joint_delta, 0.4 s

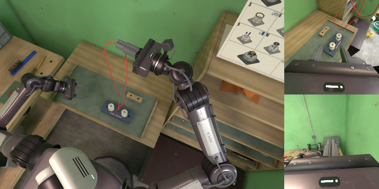R joints 112 43 -67 94 -24 35 112, 474 41 810, 8 100 0, 100 -8 0, 1. L joints -14 61 21 115 -68 16 -135, 450 265 286, 38 -71 -59, -88 -48 0, 50. Torso joints 893. Base. Camera 136 -138 1282, 41 9 -91, 40 -91 8

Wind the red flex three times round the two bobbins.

R500500500500500500500499 L570522467637497436676500 B500500500
